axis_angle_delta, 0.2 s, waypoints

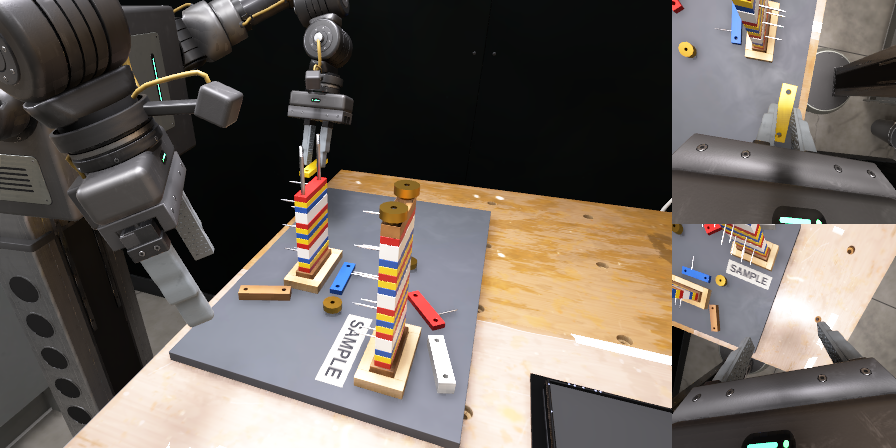R 425 -349 218, 26 13 -96, 44 -90 0, 89. L 407 118 156, -7 -33 -94, -98 21 0, 19. Base. Camera 612 -628 436, -19 86 -48, 98 21 -1

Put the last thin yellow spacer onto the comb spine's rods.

right position: 0.0 0.1 0.0
left position: 0.0 -5.4 5.3; rotation: -0.87 0.13 0.47 1.2; gripper: 0.9
base: 0.0 0.0 0.0
